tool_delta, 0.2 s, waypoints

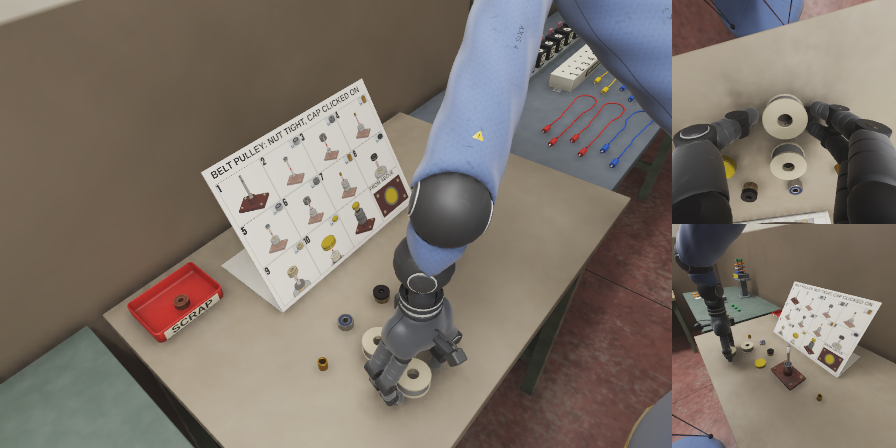R 78 715 416, -1 100 0, -86 0 -51, 67, tips 0 -45 177, 15 44 178, -15 44 179. Base. Camera 743, -5 67 74, 100 7 0

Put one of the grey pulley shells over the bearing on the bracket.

R500500504500499500487t500509499i500492499m500491499 B500500500
